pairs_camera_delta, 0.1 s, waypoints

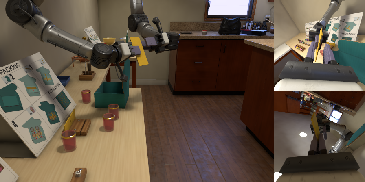R -2 -168 943, 75 -22 62, -57 24 78, 3. L 37 -208 984, -76 22 -61, -57 24 79, 26. Base. Camera 1256, 1 -94 -35

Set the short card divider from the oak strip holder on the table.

R: position x=+0 y=+1 z=+1 rotation rx=-0.7 ry=-0.1 rz=+0.1 grip=-2 | L: position x=-16 y=+4 z=-11 rotation rx=+0.5 ry=+0.2 rz=-0.4 | base forward=+0 left=+0 turn_left=+0.0
